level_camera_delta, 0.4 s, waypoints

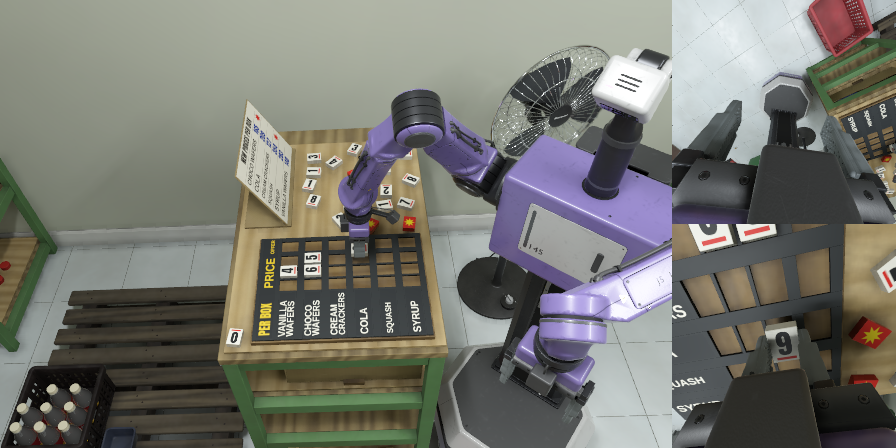R 4 1189 975, 0 100 1, -1 -1 100, 33. L 271 858 404, 0 100 0, -77 0 64, 94. Base. Camera 1262, -4 75 66, 100 5 0

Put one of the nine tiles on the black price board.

R504509496500499500467 L499500501 B500500500
